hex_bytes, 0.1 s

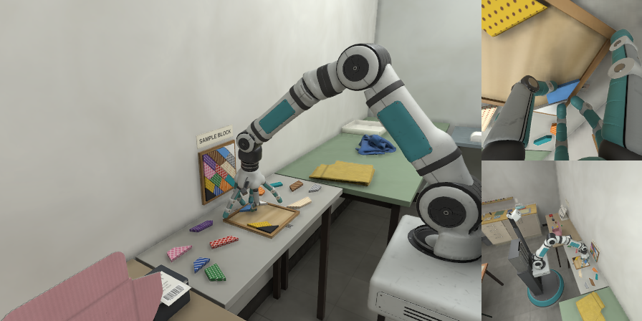R 13 514 1032, -3 98 17, -40 -17 90, 34, tips 0 -26 146, 104 -33 137, 14 20 147, -15 20 147, -104 -34 136. Base. Camera 542, -1 32 95, 100 4 0

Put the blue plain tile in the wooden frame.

800800800800800800C4F8008008008337E67CD8078128007F68198007C07F47DA800800800
